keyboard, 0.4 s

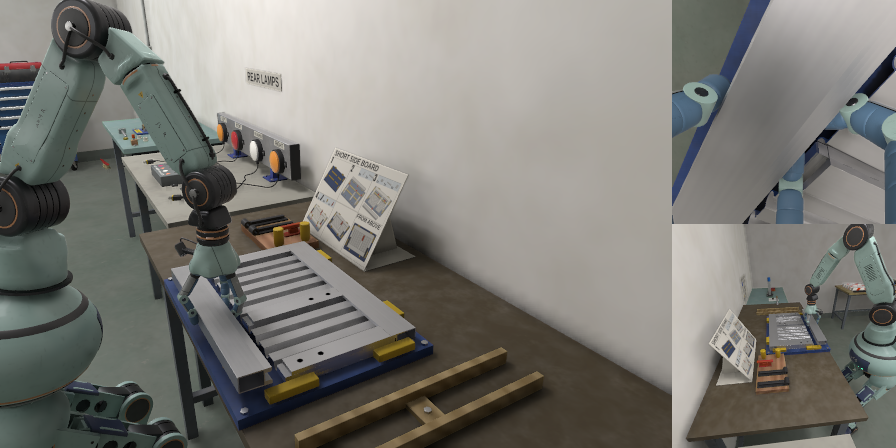R -239 517 848, -3 100 -6, 87 5 49, 48, tips 0 -45 147, 19 18 142, -19 18 142. Base. Camera 1347, -1 37 93, 100 1 0

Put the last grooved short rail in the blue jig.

> a5 f6 w9 x15
